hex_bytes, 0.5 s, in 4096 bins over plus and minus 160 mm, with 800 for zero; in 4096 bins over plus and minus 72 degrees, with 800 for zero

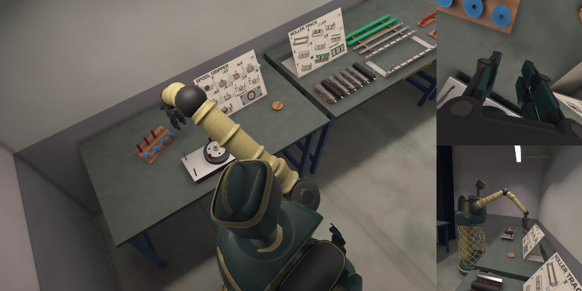R -361 1298 1029, 1 100 1, 59 -1 81, 36. Base. Camera 2289, -9 83 55, 99 11 0

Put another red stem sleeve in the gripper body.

D114AB8898007FF798ADA800800800
